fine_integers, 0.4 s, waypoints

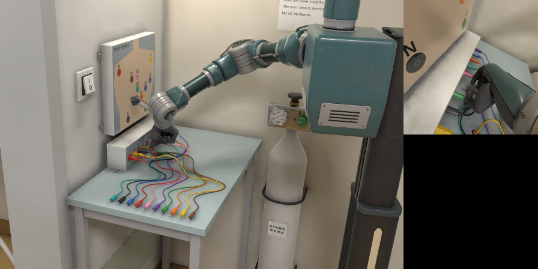R 550 -381 34, 27 -3 -96, -20 -98 -2, 6, tips 18 31 106, 18 62 107, 7 43 73, -10 41 65, -22 39 59. Base. Camera 223 1074 656, 11 -93 -36, -99 -13 4
54988,-38064,3395,30898,-3166,4349,637,1820,3123,10647,1790,6238,10704,656,4283,7324,-1001,4107,6474,-2152,3934,5915,0,0,0

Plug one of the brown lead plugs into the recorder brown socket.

54120,-38169,3197,30984,-5439,5224,862,1727,3114,10653,1695,6617,10887,655,4358,7384,-1001,4007,6570,-2123,3938,5920,-9,2,0
